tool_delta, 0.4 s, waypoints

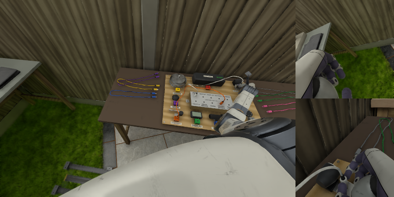R 677 632 561, -1 71 71, 99 -7 8, 2, tips 21 35 107, 19 58 107, 7 45 63, -10 43 56, -22 42 50. L -562 338 66, 0 100 0, 37 0 -93, 10, tips 17 -29 107, 18 -65 108, 6 -43 74, -10 -40 66, -21 -40 59. Base. Head -22 55. Camera 1474, 0 82 58, 100 0 0

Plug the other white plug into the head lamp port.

R494497505518501478498t501528478i506474479m500499500r500500500l501500500 L501499499500500500499t500500500i499500500m500500500r500500500l501500499 B500500500
